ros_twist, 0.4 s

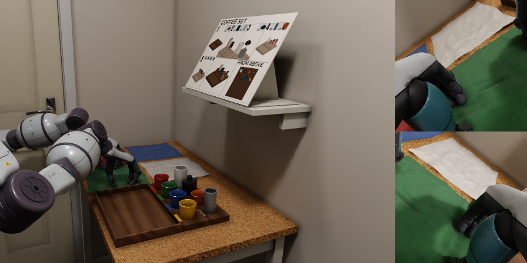R 639 -80 20, 0 0 -100, 100 -1 0, 46, tips 22 27 153, 30 93 155, 6 93 154. L 653 113 20, 2 0 -100, -98 17 -2, 36, tips 22 -31 152, 30 -84 153, 6 -90 154. Base. Camera 190 -1264 570, 55 80 -26, 83 -56 4

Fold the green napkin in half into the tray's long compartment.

right_twist: {linear: {x: 0.000, y: 0.000, z: 0.000}, angular: {x: 0.00, y: 0.00, z: 0.00}}
right_gripper: {position: 0.043}
right_thumb: {thumb_x: 0.000, thumb_y: -0.016, thumb_z: 0.002}
right_index: {index_x: 0.000, index_y: 0.004, index_z: 0.001}
right_middle: {middle_x: 0.000, middle_y: -0.001, middle_z: 0.002}
left_twist: {linear: {x: 0.000, y: 0.000, z: 0.000}, angular: {x: 0.00, y: 0.00, z: 0.00}}
left_gripper: {position: 0.049}
left_thumb: {thumb_x: -0.004, thumb_y: 0.051, thumb_z: 0.008}
left_index: {index_x: 0.000, index_y: -0.024, index_z: 0.005}
left_middle: {middle_x: 0.000, middle_y: -0.005, middle_z: 0.002}
cmd_vel: {linear: {x: 0.000, y: 0.000}, angular: {z: 0.000}}
